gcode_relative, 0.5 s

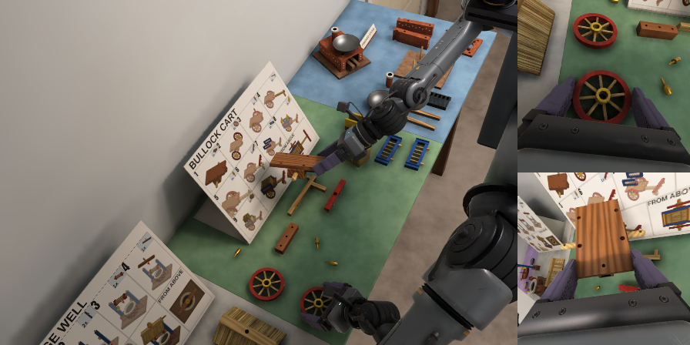R 477 -68 158, 62 55 -56, 28 -82 -50, 84. L 340 230 20, 76 -10 -64, -13 -99 0, 89. Base. Camera 76 681 1234, 39 -48 -79, -85 -51 -12

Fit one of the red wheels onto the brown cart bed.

T1 G91 G1 X0.0 Y0.0 Z0.0 A0.0 B0.0 C0.0 S73.5
T2 G91 G1 X3.6 Y-4.0 Z24.7 A-3.0 B-0.8 C0.3 S78.6
